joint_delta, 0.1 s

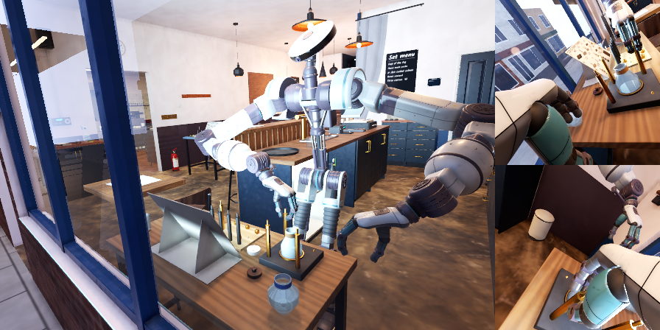R joints 68 37 -90 118 61 -46 -6, 436 83 879, 2 4 -100, 5 100 4, 21, tips 21 38 154, 34 79 154, 9 79 155. L joints 31 74 -43 94 128 -44 -78, 569 432 892, 13 -23 -96, -47 84 -26, 68, tips 21 -14 153, 34 -102 155, 9 -102 154. Torso joints 554. Base. Camera 1310 658 1338, -73 -65 -22, -65 76 -6

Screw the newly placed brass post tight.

R550477469442717493230501t500500500i500500500m500500500 L500500500500501500500501t500500500i500500500 B500500500
